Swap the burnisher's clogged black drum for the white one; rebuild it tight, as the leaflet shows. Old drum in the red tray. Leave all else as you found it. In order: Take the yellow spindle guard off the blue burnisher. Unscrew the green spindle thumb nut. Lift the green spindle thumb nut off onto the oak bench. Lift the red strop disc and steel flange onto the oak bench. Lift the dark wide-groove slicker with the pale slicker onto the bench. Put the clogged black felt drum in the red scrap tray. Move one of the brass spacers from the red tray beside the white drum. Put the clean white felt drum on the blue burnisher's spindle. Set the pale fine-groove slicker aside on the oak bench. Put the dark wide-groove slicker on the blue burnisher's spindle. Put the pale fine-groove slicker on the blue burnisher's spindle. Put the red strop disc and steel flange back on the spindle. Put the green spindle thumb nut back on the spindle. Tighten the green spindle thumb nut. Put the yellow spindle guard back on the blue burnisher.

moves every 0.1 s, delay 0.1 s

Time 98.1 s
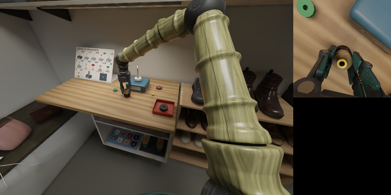C536 R464609428500600500600500502039e546497360 E473536

R502447499500502500500
R504444498500502500500
R505444498499502500500
R507446498499502499500
R511449497500503499500
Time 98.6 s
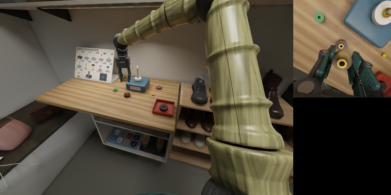C536 R465582427499600500600501499039e551488352 E473536

R518456494
R532473491500502500500
R542494489500502500500e540494488
R538519490499503500500
R527538492
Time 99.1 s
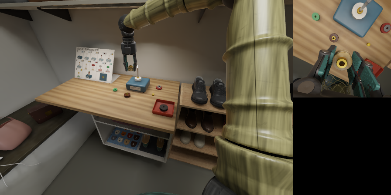C536 R479564424500600501600500495039e564481343 E473536

R517549495500502499500
R513553496
R510553497500502500500
R508555498
R505555499
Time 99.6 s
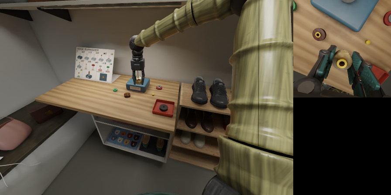C536 R489589421500600500600500491039e571485347 E473536

R502553499
R500545499
R500535499
R500522499
R500513499501500500517
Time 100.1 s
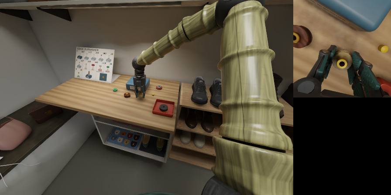C536 R490616420500600500600500490039e567493355 E473536

hold
R500501499500500500500
hold
hold
hold
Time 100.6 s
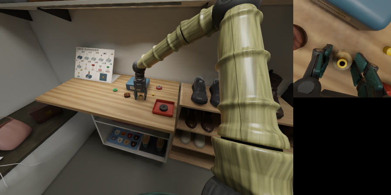C536 R490619420500600500600500490056e566494356 E473536

R499485500
R499469500500500500514
R498456500500498500500
R494454501500497500500
R481463505500496500500
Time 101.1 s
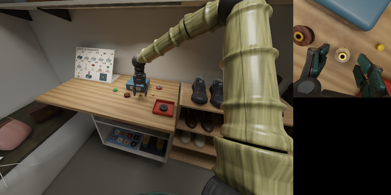C536 R490608420500600500600500491070e568490352 E473536

R467475508500495500500
R456489511500495499500
R452500512500495500500
R458515511500496500500e466517519
R469526508
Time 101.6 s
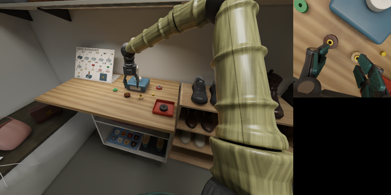C536 R472596425500600500600500500070e556490354 E473536

R483529505500499501500
R494524501
R500513499
hold
R500500500
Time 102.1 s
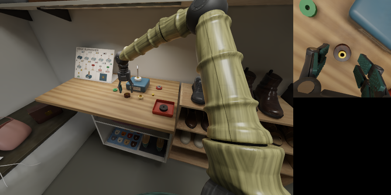C536 R464608427500600500600500502070e548497360 E473536

R500500500
R500502500
R500514500
R500524500500500500488
R500523500
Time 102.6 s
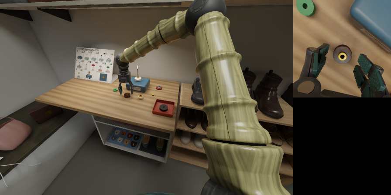C536 R464613427500600500600500502069e547498361 E473536

R501514500
R500505499
hold
hold
R500500500500500500494
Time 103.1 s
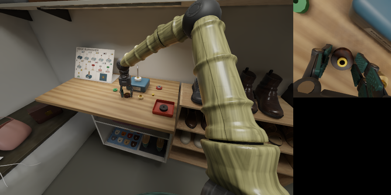C536 R464618427500600500600500502058e546501363 E473536

hold
hold
hold
R500499499500500500495
hold
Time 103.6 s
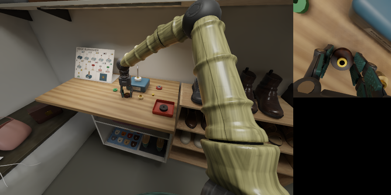C536 R464618427500600500600500502049e546501363 E473536

hold
hold
R500500500500500500491
hold
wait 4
R500494500
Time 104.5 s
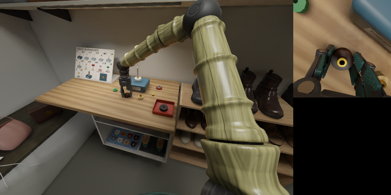C536 R464618427500600500600500502047e546501363 E473536

R500485500
R499469500500501500500
R499455500500502500500
R501446502500503499500
R504445505500503499500
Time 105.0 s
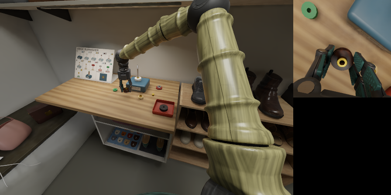C536 R464603428500600500600500500047e548496359 E473536

R506446511500503500500
R509448516500504500500
R510449519500504500500
R511450522500504500500
R515458528500504499500
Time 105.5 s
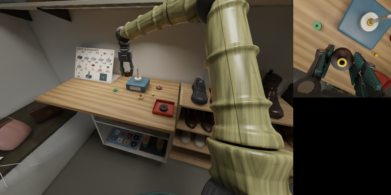C536 R469574435499600500600501493047e551489353 E473536

R520469536500503499500
R524486542500503500500
R525498545501503500500
R521504537501502500500
R514504527
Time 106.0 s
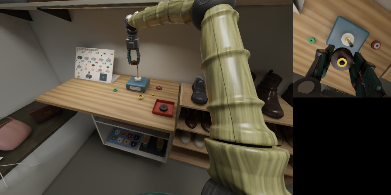C536 R480563456499600500599500487047e550494357 E473536

R507503513501501499500
R502501504
hold
hold
R500507499
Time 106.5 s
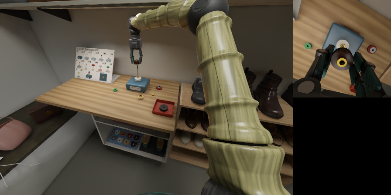C536 R483565461500600500599500486047e549498361 E473536

R500515500
R500520500
R499520500e505507505
R499523500
R500519501
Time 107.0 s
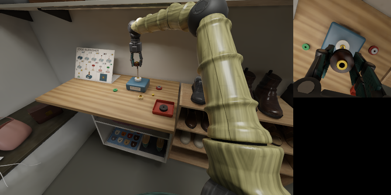C535 R483571461500600501599500486047e550500362 E473536

R500513501499499501504
hold
R500509501500500500500
hold
hold
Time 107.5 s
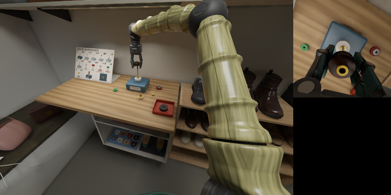C536 R483573461500600501599500487046e551501363 E473536

hold
R500503501499500500504
R500502501
R499502501
R498502499
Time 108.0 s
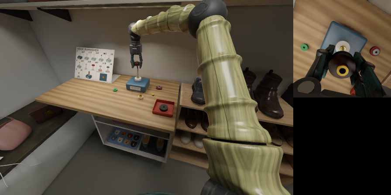C536 R483573461500600500599500487046e550501363 E473536

R499502498
R500502498
R501502498
R502502499
R502502501
